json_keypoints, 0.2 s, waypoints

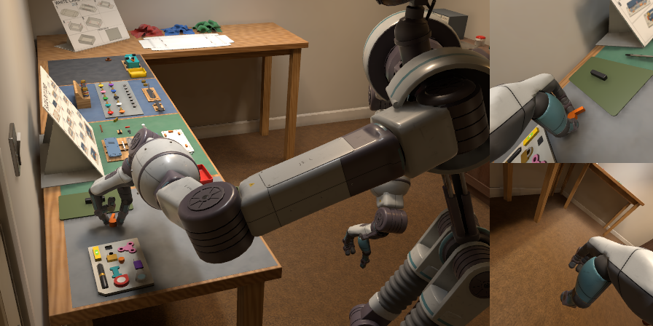R 74 -415 515, 0 -1 -100, 50 -86 1, 60, tips 21 18 153, 30 98 155, 6 98 154. L 812 -17 876, 0 2 -100, -99 -12 0, 5, tips 21 -39 153, 24 -75 155, 9 -54 81. Base. Camera 362 1173 1676, 7 -89 -45, -100 -9 2
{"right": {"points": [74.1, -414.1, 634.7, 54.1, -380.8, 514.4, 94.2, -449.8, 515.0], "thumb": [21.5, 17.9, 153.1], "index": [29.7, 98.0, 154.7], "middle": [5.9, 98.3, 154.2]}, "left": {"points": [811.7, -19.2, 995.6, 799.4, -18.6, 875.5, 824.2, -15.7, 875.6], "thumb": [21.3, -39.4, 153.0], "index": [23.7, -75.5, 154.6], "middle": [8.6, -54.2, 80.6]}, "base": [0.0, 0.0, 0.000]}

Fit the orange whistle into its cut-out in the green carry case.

{"right": {"points": [74.2, -414.3, 634.9, 54.2, -380.8, 514.5, 94.3, -450.1, 515.2], "thumb": [22.1, 17.6, 153.1], "index": [29.7, 98.1, 154.7], "middle": [5.9, 98.4, 154.3]}, "left": {"points": [812.5, -19.7, 1023.6, 802.7, -18.8, 903.5, 822.6, -16.5, 903.6], "thumb": [22.4, -48.9, 150.2], "index": [24.9, -67.2, 152.6], "middle": [8.6, -55.2, 79.1]}, "base": [0.1, 0.1, 0.000]}
